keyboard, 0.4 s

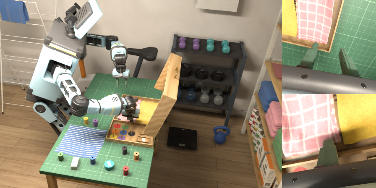R -8 1254 1485, 7 94 34, 98 -1 -18, 0. L -83 1116 1692, 6 100 0, -98 6 17, 46. Base. Camera 1280, 3 57 82, 100 -4 0

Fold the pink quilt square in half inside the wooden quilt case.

R> d7 w2
